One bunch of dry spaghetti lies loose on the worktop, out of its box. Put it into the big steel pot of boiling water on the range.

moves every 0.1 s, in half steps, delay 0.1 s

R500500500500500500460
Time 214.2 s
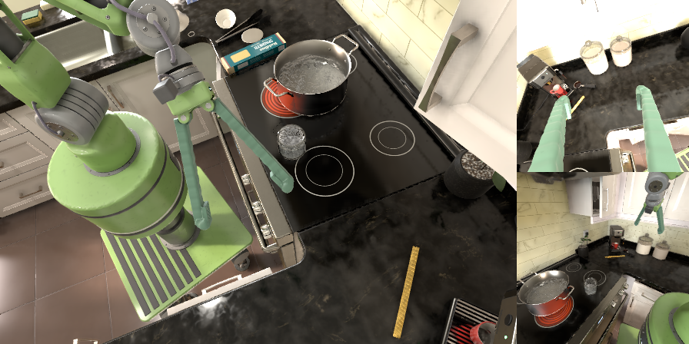C561 R480631304535568436407516467140e366532375

R506504499500500500460
R514510500502498501460
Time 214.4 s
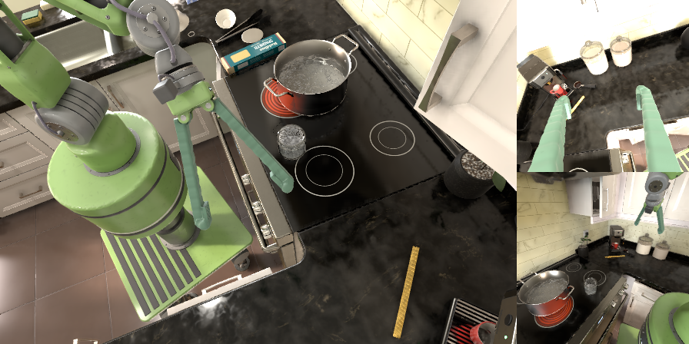C561 R480631304535568436407516467140e367532375

R533522498502496504500
R551534496502496504500
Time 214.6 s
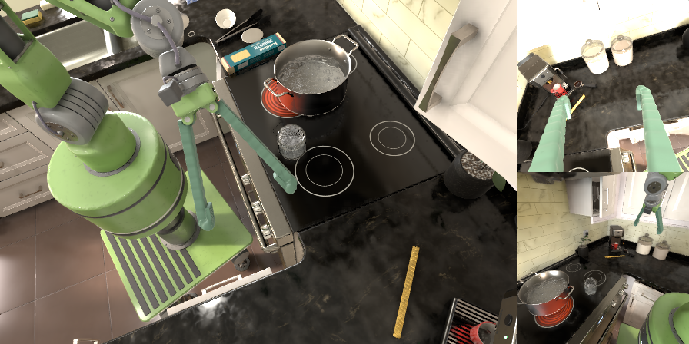C561 R483633304535570437407515466140e371532374

R569546494504494505500
R579554493504492505500
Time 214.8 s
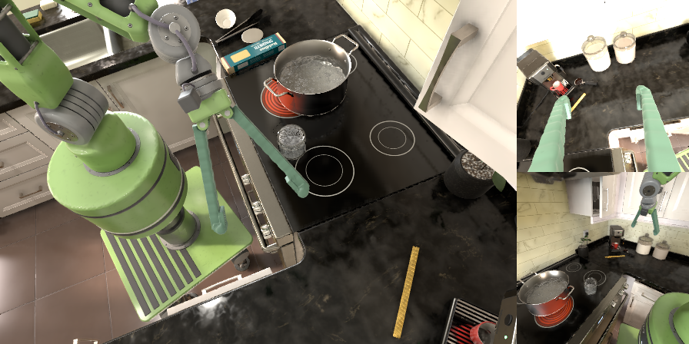C561 R490638303534571439407514465140e380533372

R584558494504492505500
R584558494505492503460
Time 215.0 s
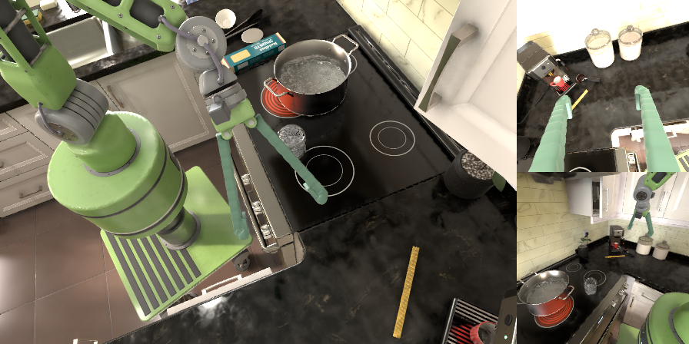C561 R499645303533573441408512463128e391535370

R583558496505492503460
R581560494504494505462
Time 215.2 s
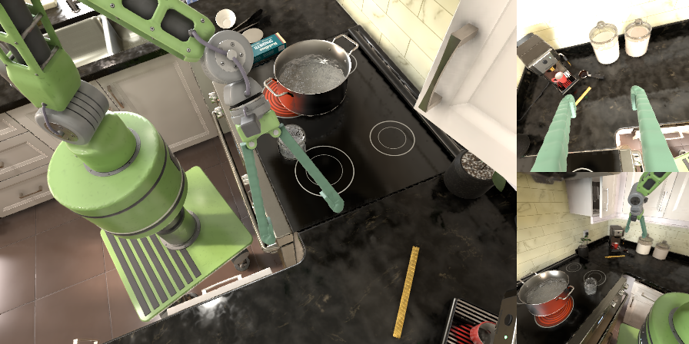C561 R508651302533575443409510461111e401538367

R582562493504494505500
R582564493505494503500
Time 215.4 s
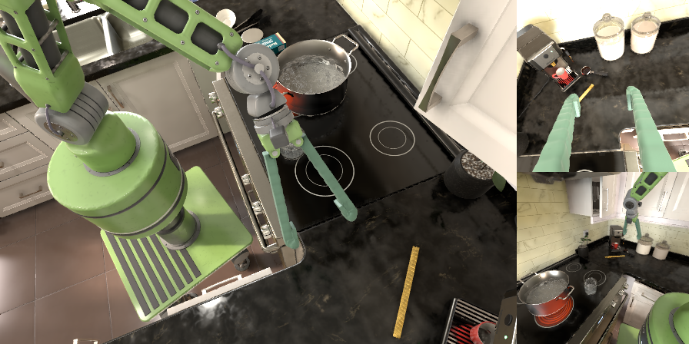C561 R517658301532577445409508460093e412542365

R579562493503492502500
R578562495502492504500
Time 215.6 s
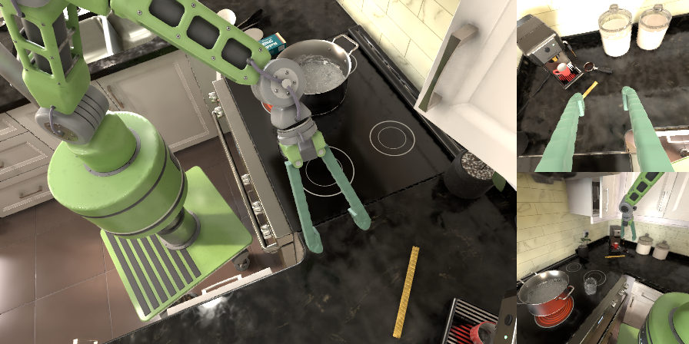C561 R526665301531579447410507458082e421548363

R578566495502494504500
R578568495503494502500
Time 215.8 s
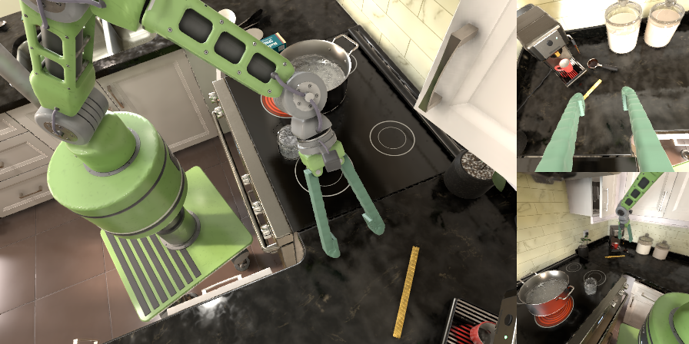C561 R535673300530580448410505456082e430554361

R577568494503494502500
R574568494503496502500
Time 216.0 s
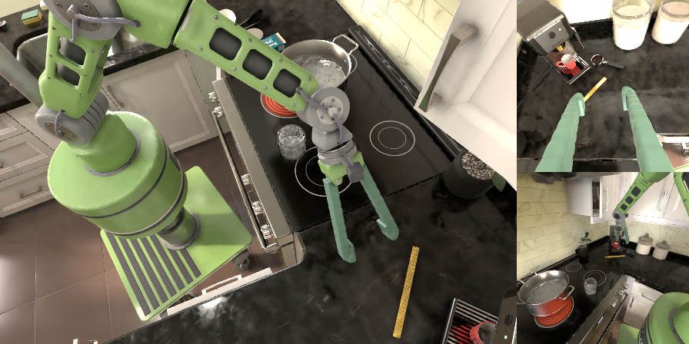C561 R543680299530581450411504455082e439562359

R572572493502496504500
R569574494502494504500
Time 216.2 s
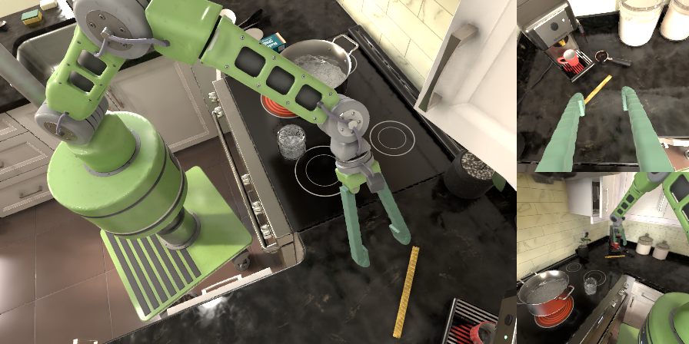C561 R551688299528583451411503454082e447570357

R567576494502494501500
R565578493502496501500
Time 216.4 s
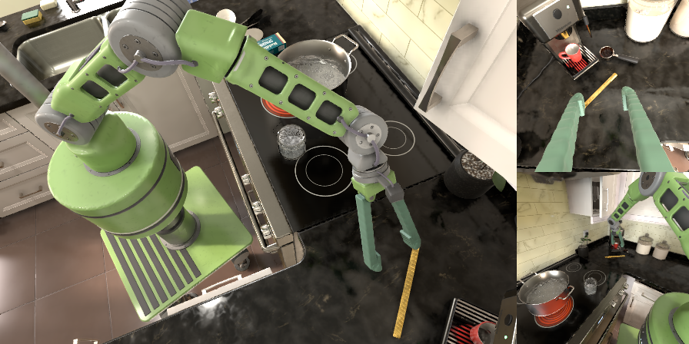C561 R558697298527584453412502452082e453580356

R561582495502496501500
R554584495502496501500
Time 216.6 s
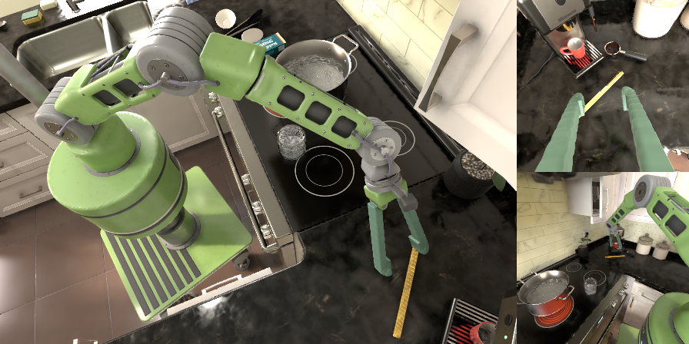C561 R565706298526585454413501452082e459591355

R544574496500496500500
R531564497500496500500
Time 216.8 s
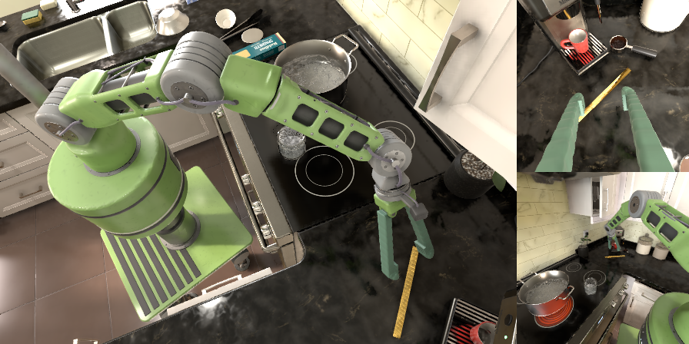C561 R569715297526585454413500451082e464601354

R518548498
R509530497
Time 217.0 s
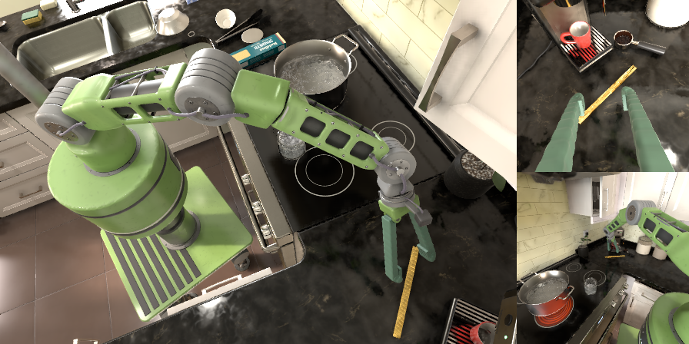C561 R572721297526586455413499450082e465607353

R506514499
hold
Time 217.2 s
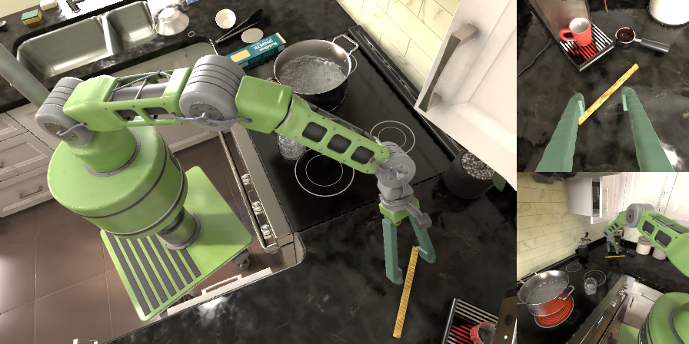C561 R572722297526585455414500450082e466609353

hold
hold
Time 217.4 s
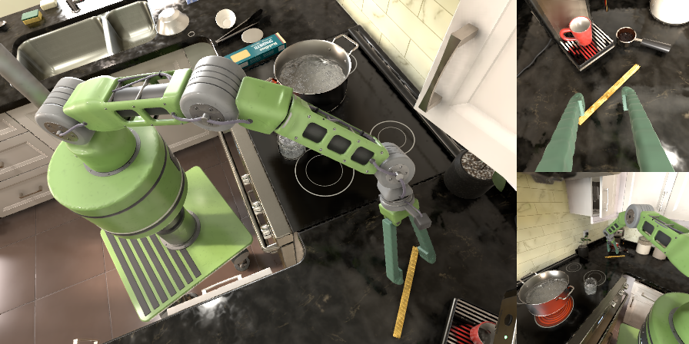C561 R572722297526585455414500450082e466609353

R501512496
R505526489
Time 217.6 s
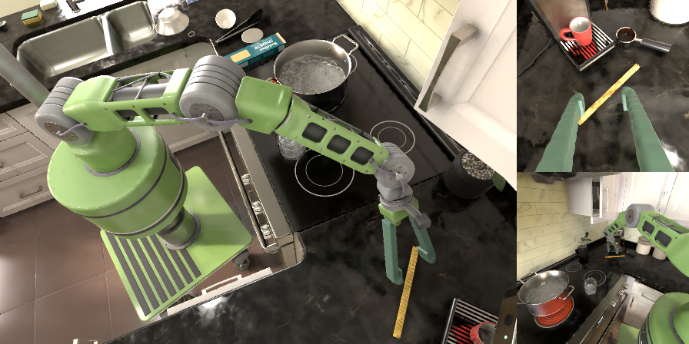C561 R572723297527585455414500450082e466610353

R512544479
R517554471500500500500
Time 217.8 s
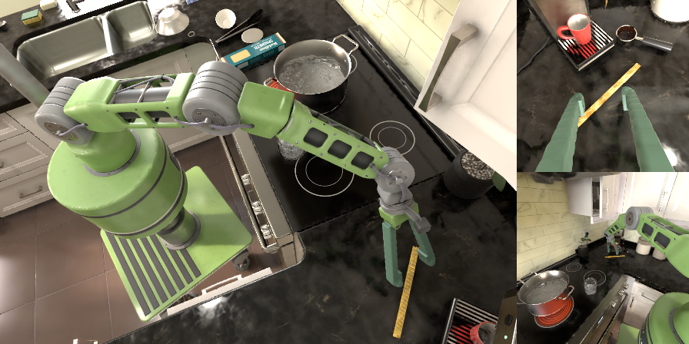C561 R573728295526585455414500450082e467615352

R513556473
R512546482
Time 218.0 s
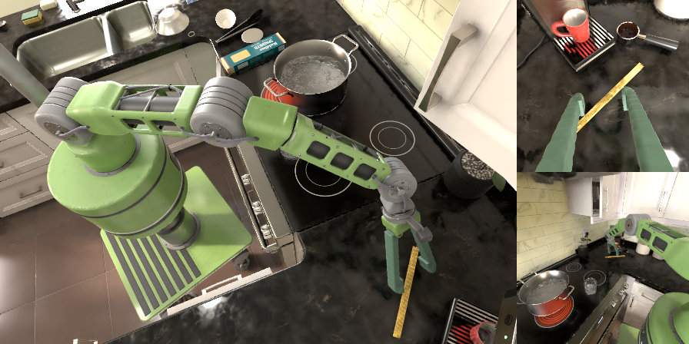C561 R575734292526586455413500450082e468624350

R507534490
R503526495
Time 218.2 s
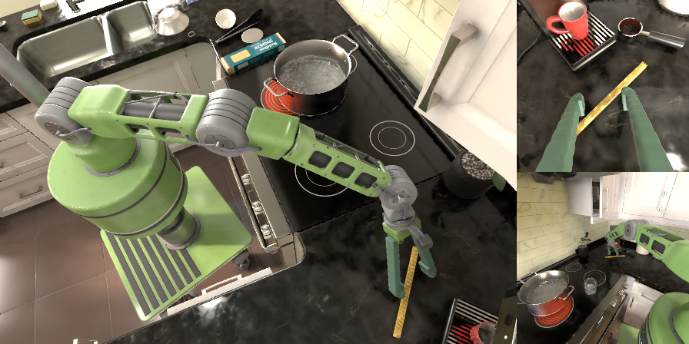C561 R576738291526586455413500450082e468629349

R502518497
R501510498
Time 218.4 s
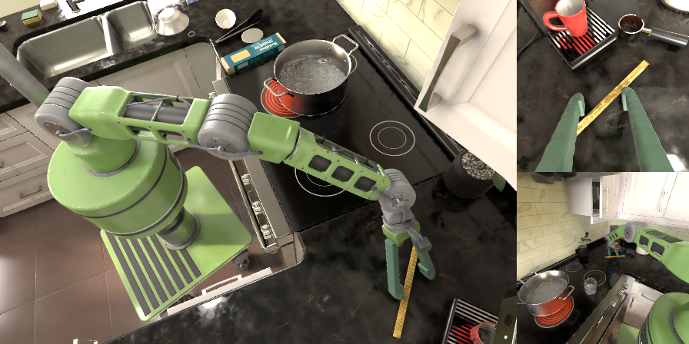C561 R576740290526585455414500450082e469631349

R500504500
hold
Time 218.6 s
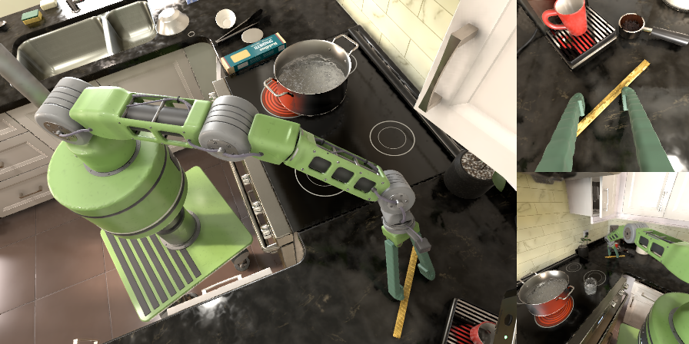C561 R576741290526585455414500450082e469631349

hold
hold
R495498504502504501500
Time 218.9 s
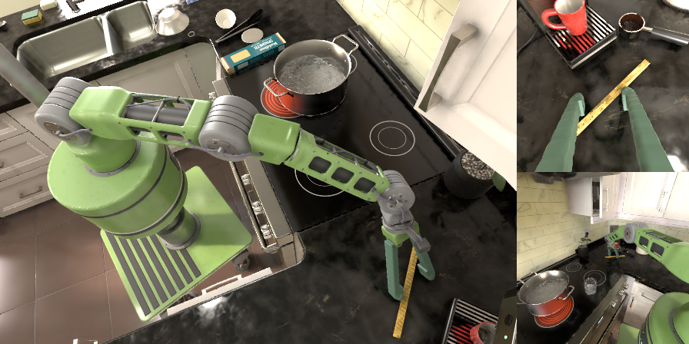C561 R576741290526585455414500450082e469631349

R488496511503510502460
R479496520505518503460
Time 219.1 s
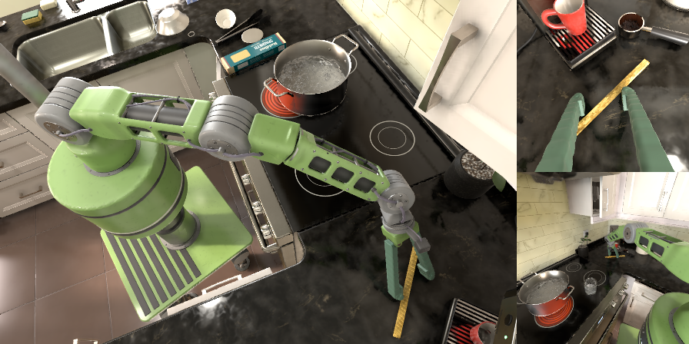C561 R575740291525586455413500452082e469631350

R470500526509524504460
R460502526513526506500
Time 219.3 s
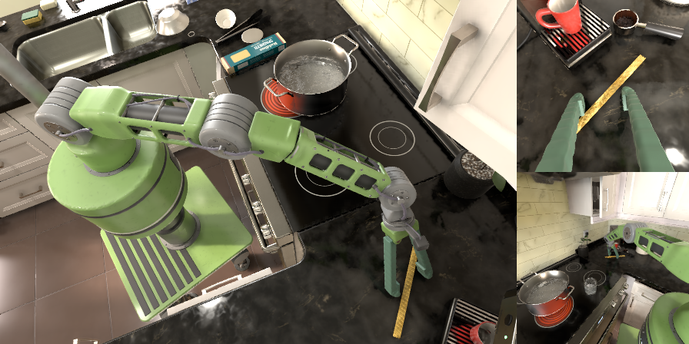C561 R573740293521587455409500458080e469631351

R455502523515526506460
R455500520515526506461
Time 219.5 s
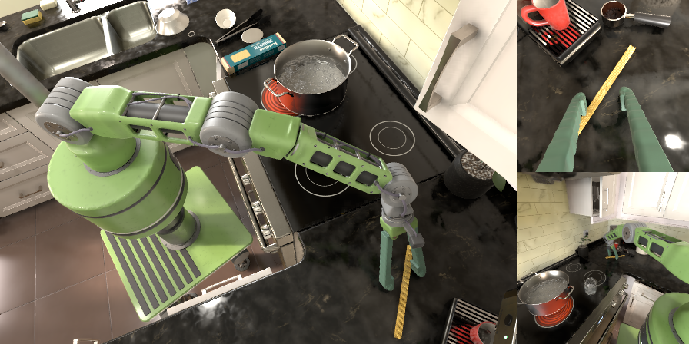C561 R568740296515590458405500468065e469629351

R457500517514524505500
R466504511512518503500
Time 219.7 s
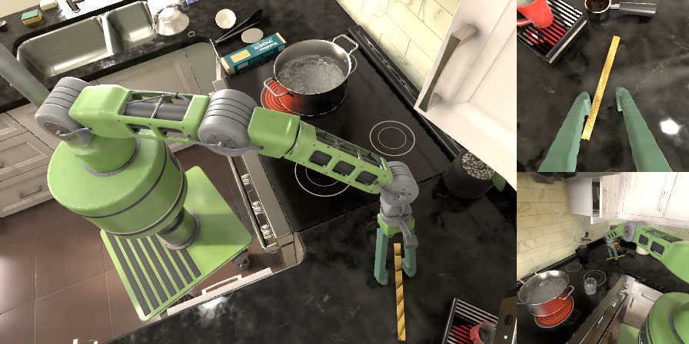C561 R563740298510592462403500477047e469627350

R478502504508510503500
R489500502503506502500
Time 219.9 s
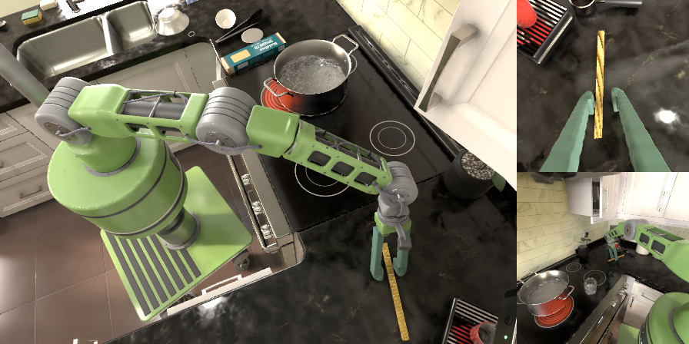C561 R560740299507593465402501482030e468625350

R496500502502502501500
hold
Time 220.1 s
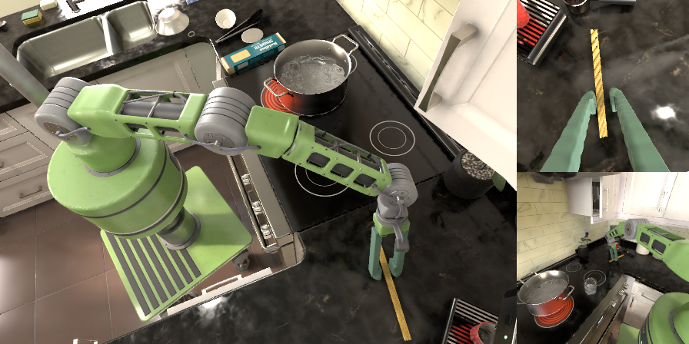C561 R559740299506594465401500484030e468625349

hold
R501504498
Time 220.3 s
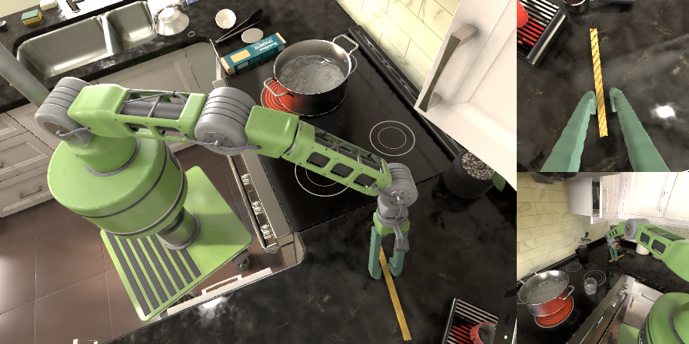C561 R559740299506594466401500484030e468625349

R501506498
R498506499
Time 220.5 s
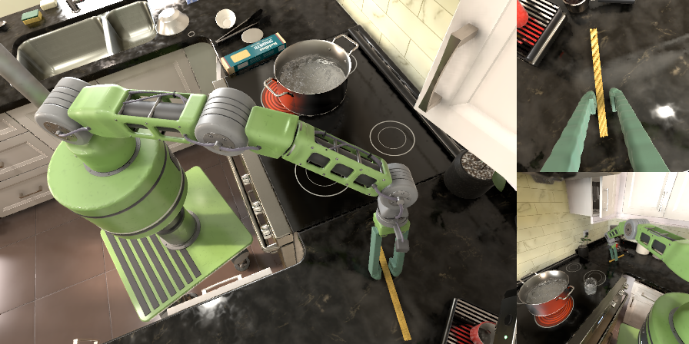C561 R559741299506594466401500484030e468626349

hold
hold
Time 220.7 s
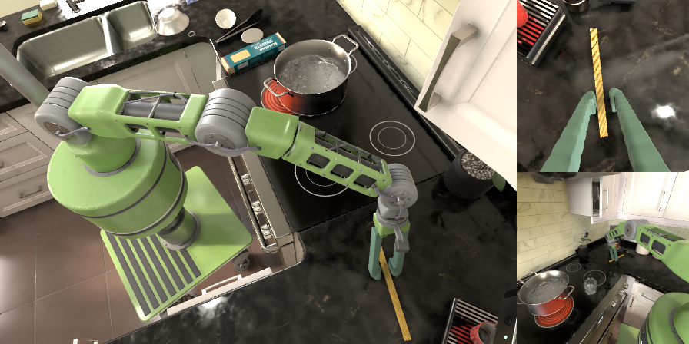C561 R559741299506594466401500484030e468626349

R500504500500500500490
R500504500500500500490
R500504500500500500490
hold
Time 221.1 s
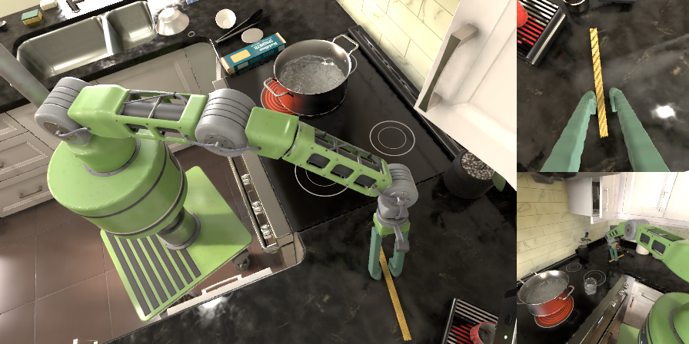C561 R559741299506594466401500484029e468626349

R503504499500500500490
R503504499500500500479
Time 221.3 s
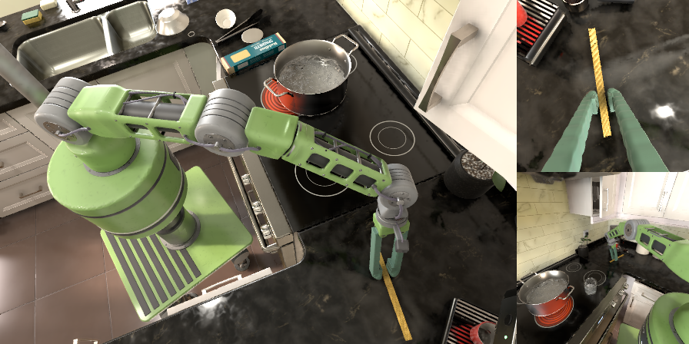C561 R559741299505594466401500484020e468627349

hold
hold
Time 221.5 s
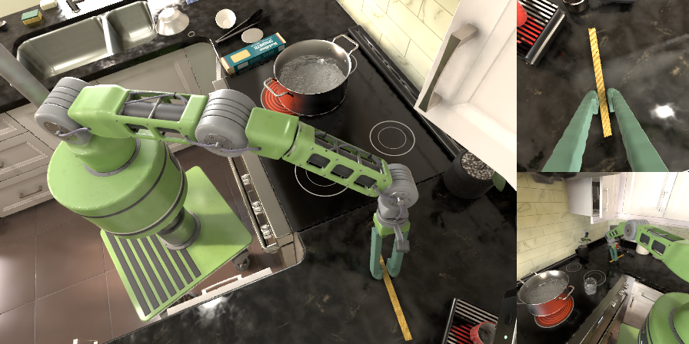C561 R559741299505594466401500484018e468627349

hold
hold
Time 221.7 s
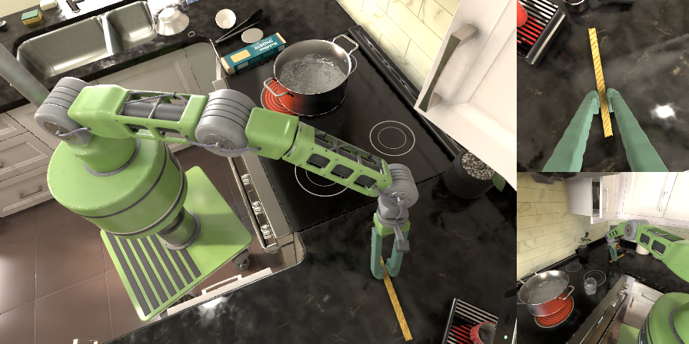C561 R559741299505594466401500484015e468627349

hold
hold
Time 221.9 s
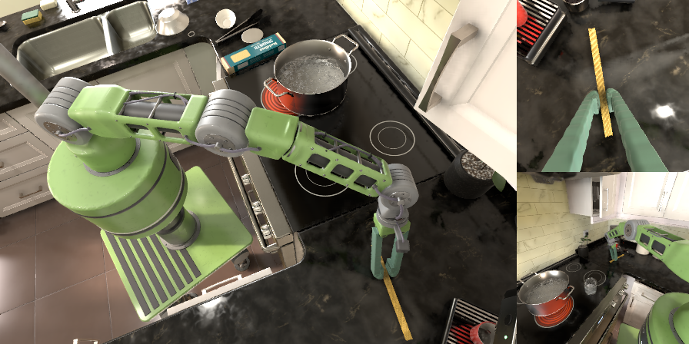C561 R559741299505594466401500484015e468627349

hold
R500496500
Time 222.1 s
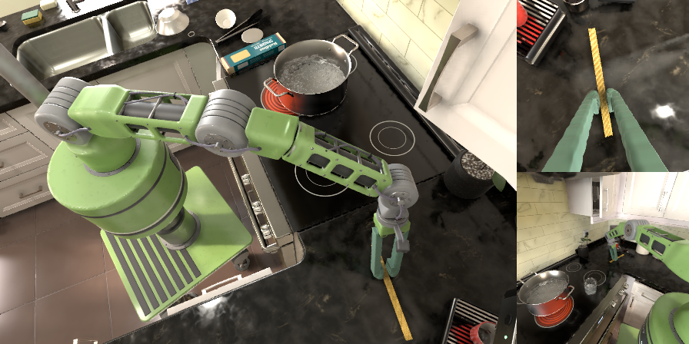C561 R559741299505594466401500484015e468627349

R500486500
R501464503
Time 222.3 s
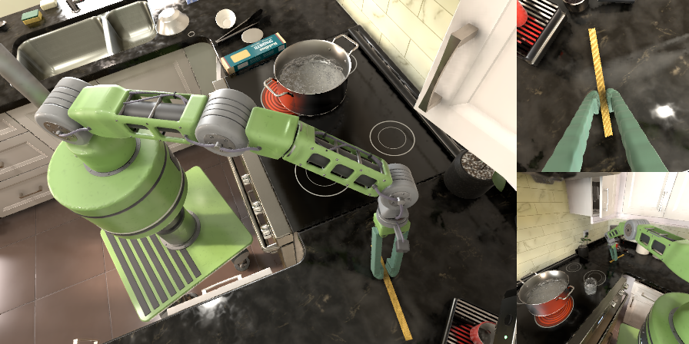C561 R559740299506594466401500484015e468625349

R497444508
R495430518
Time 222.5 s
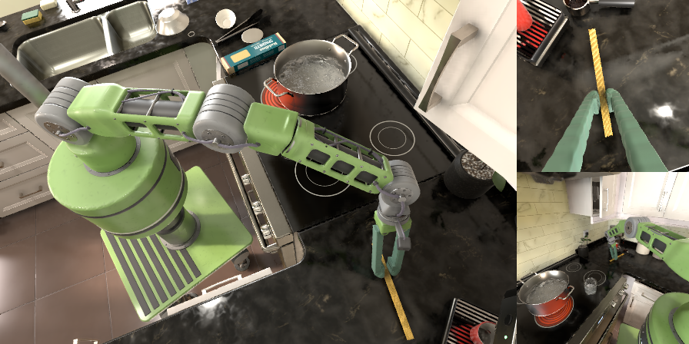C561 R559734300506594466401500484015e467620350

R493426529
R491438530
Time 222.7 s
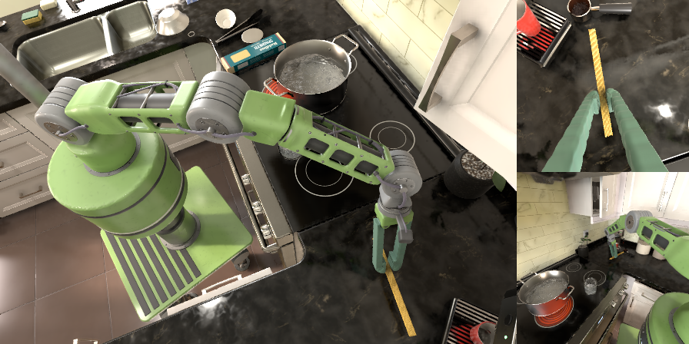C561 R559726303506594466401501484015e466612352

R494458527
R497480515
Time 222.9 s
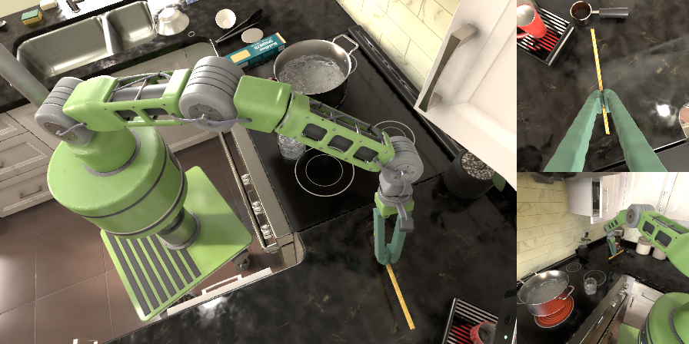C561 R558721306506594466401500484000e465607353

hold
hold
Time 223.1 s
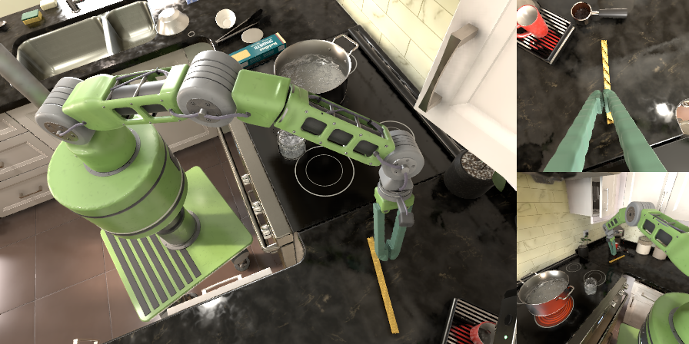C561 R558720306506594466401500484000e465607354

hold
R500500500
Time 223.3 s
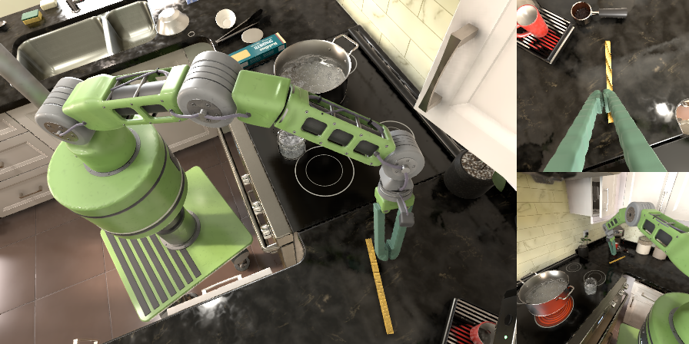C561 R558720306506594466401500484000e465607354

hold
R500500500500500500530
